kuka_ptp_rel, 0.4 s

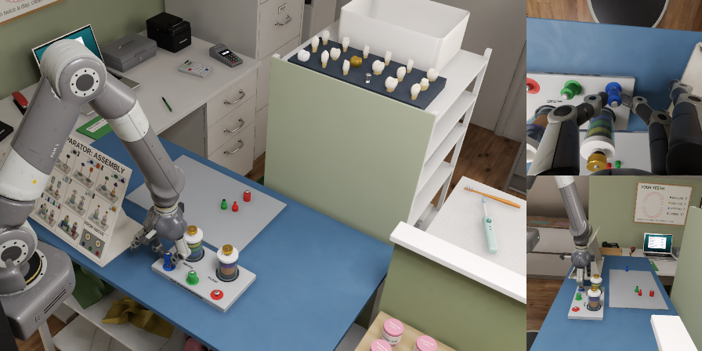R joints 26 28 0 131 -1 25 -120, 413 -164 70, 0 4 -100, 14 99 4, 17, tips 0 -21 175, 30 97 176, 0 19 177, -30 95 176. Torso joints 871. Base. Camera -502 -842 1274, 71 31 -63, 44 -90 4

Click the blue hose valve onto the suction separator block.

PTP_REL {A1 0.13, A2 0.41, A3 0.22, A4 -0.06, A5 -0.11, A6 -0.41, A7 0.36}
GRIP(1.9)
